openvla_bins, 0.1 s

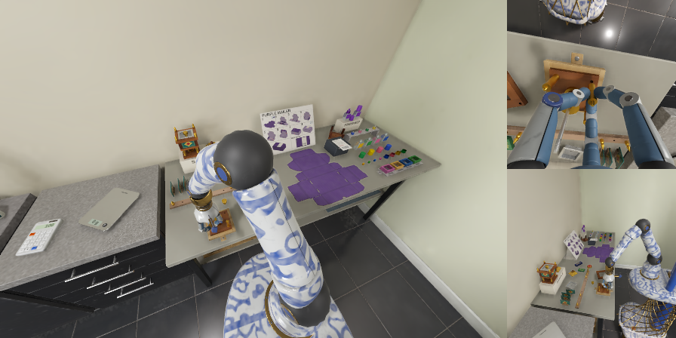R -182 240 722, -1 72 69, -100 -1 -1, 7, tips 0 -11 146, 11 6 146, -10 5 146. Base. Camera 759, 0 -71 -70

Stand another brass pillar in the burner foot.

128 129 130 130 127 129 0 128 128 128 128 128 128 128 128 128 128 128 128
